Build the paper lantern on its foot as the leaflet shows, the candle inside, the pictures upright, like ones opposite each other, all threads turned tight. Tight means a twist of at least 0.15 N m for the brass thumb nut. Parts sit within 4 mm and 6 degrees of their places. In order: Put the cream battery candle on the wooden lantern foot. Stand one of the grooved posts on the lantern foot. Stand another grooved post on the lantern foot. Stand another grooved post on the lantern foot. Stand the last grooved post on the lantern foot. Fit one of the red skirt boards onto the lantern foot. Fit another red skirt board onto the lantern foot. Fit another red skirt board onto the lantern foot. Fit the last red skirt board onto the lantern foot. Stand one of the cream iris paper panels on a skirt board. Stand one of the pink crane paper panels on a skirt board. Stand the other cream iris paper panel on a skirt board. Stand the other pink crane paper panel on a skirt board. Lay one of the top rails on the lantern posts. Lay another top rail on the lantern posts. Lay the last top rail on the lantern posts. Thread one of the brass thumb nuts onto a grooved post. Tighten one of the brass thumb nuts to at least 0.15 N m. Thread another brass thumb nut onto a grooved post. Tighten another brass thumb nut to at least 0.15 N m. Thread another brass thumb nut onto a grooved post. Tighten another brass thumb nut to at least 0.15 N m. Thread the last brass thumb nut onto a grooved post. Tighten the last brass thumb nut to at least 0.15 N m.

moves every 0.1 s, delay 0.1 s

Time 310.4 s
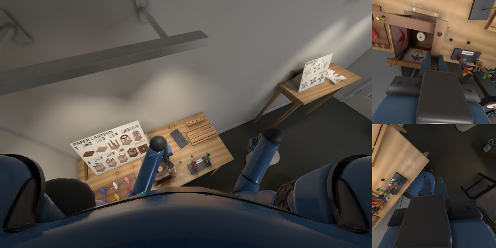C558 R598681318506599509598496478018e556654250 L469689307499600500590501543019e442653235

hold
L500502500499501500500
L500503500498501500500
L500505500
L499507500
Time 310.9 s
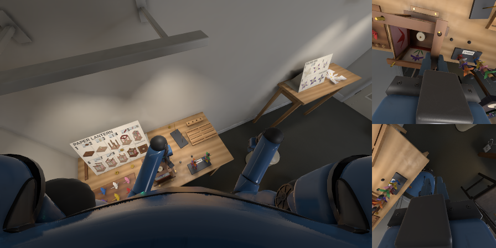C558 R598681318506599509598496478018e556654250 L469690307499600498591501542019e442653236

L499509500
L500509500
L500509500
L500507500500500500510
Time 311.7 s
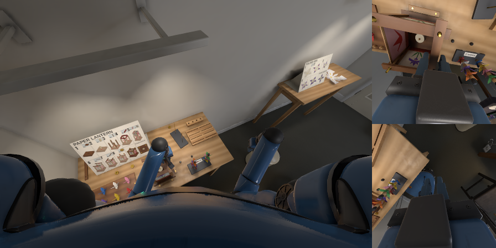C558 R598681318506599509598496478018e556654250 L468696307499600498591502542029e441653234

hold
L500491500
L500484500
L500483500501500500500
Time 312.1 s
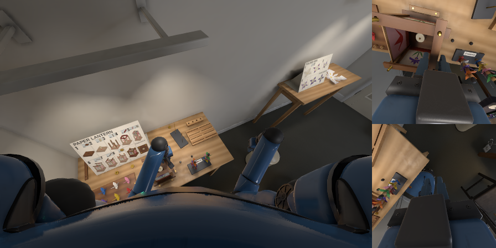C558 R598681318506599509598496478018e556654250 L468692307499600498591502542029e442653235

L500487500
L500492499
hold
L500500500
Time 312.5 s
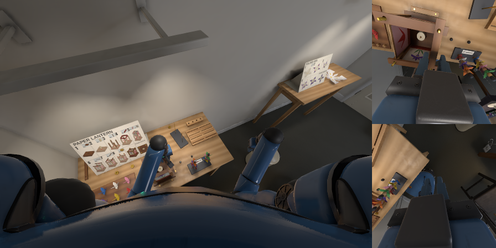C558 R598681318506599509598496478018e556654250 L468689307499600499591501542029e442653236

hold
hold
B498504500
B495512499
B491520499
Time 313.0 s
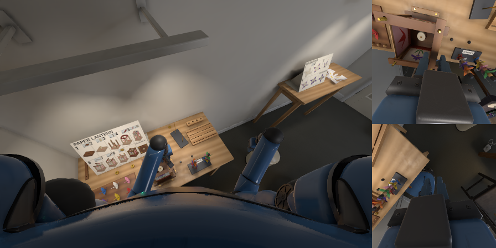C558 R597681318505599509598497478018e555654249 L468689306499600499591502542029e440653235

B488527499
B485533500
B482538499
B480541499
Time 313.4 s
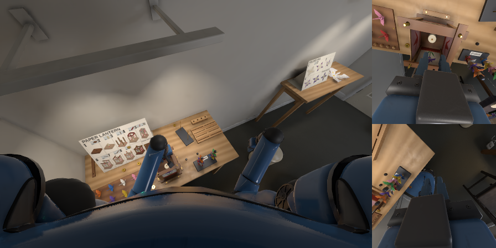C558 R598681318506599509598497478018e556654250 L468689307499600499591501542029e442653236

B480543499
B481543499
B481542499
B482539499
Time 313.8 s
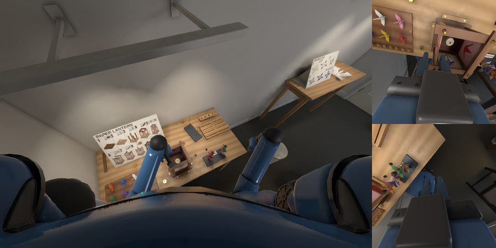C558 R598681318506599509598496478018e556654250 L468689307499600499591501542029e442653236

B484535499
B487529499
B490522500
B493515500
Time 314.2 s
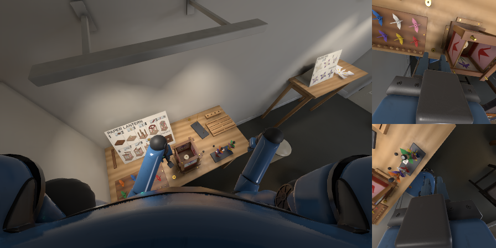C557 R599680319506599510598496478018e558654251 L469689307499600499591501542029e443653236

B497507500
hold
hold
hold
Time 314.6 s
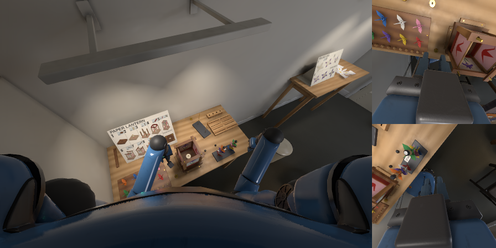C558 R598681318506599509598496478018e556654250 L468689307499600499591501542029e442653236

hold
hold
L488501501
L477503504
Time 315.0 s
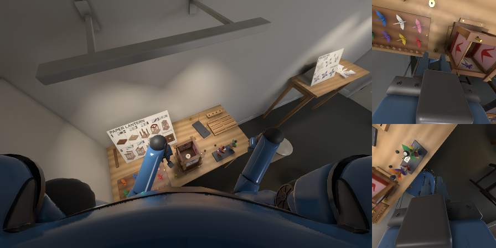C558 R598681318506599509598496478018e557654250 L467689307499600499591501542029e442653236

L465504506
L455505508
L450506509
L448507509
